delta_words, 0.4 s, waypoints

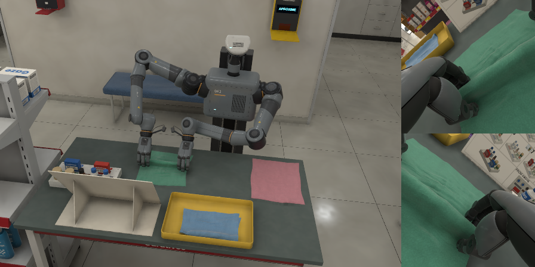R -228 1183 1509, 0 100 0, -11 0 -99, 26, tips 17 24 123, 25 66 124, 6 68 124, -14 65 121. L -45 1184 1488, -1 100 -2, 12 2 99, 26, tips 17 -29 122, 25 -68 124, 6 -74 124, -14 -68 121. Base. Camera 1200, 2 55 84, 100 -4 0

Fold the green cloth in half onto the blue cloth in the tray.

R left 2 down 3 near 2 tipnear 1 close 15t501511498i500497500m500496500r500497500 L down 4 tipaway 1 close 8t500496500i500502500m500506499r500501500 B500500500
